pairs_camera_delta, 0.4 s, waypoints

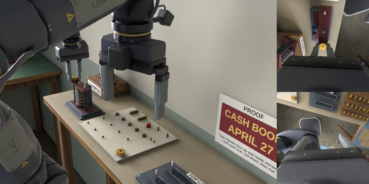R -11 19 616, -1 91 40, 78 25 -57, 110. L -241 -58 1254, -1 91 41, -86 20 -47, 25. Camera 567, 0 -91 -41

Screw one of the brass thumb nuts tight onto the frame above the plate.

R: rotation rx=+0.0 ry=+0.0 rz=+0.0 | L: position x=+0 y=+0 z=-1 rotation rx=-0.2 ry=+27.3 rz=+12.2 grip=-25
